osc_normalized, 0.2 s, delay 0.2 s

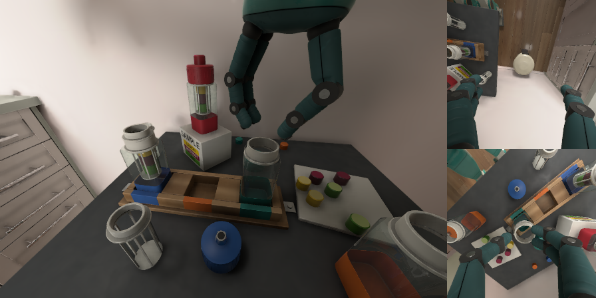R 374 -38 184, 0 3 -100, 64 76 3, 32, tips 0 -25 146, 12 24 147, -12 24 146. L 439 421 316, 1 0 -100, -1 100 0, 126, tips 0 75 145, 12 -74 147, -12 -74 147. Base. Head 4 33. Camera 197 5 255, 84 5 -55, 6 -100 0

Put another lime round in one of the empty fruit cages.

[-0.047, -0.296, -0.039, -0.006, -0.009, -0.149, 0.49, 0.000, 0.000, 0.000, 0.000, 0.000, 0.000, 0.000, 0.000, 0.000, 0.000, 0.000, 0.000, 0.000, 0.000, 0.000, -1.00, 0.000, 0.000, 0.000, 0.000, 0.000, 0.000, 0.000, 0.000, 0.000, 0.000, 0.000, 0.000, 0.000, 0.000]
